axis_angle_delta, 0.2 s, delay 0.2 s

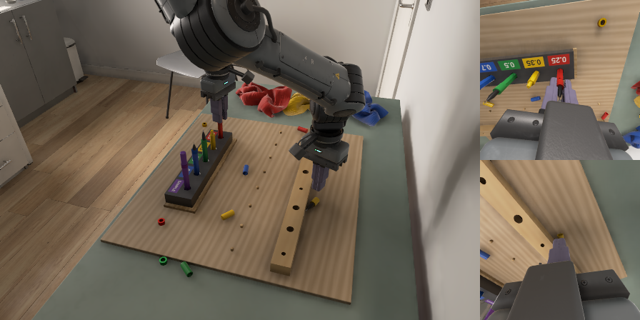R 368 -62 868, 0 1 -100, 92 -39 0, 0. L 63 101 914, 0 0 -100, 29 96 0, 14. Base. Camera 397 -755 1426, -25 77 -59, 95 30 -1

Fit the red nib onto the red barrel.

right position: 0.6 0.6 -2.8; rotation: -0.11 -0.29 -0.95 0.8; gripper: 2.6
left position: 0.0 -0.1 -0.1; rotation: -0.01 0.00 -1.00 51.1; gripper: 0.0
base: 0.0 0.0 0.0
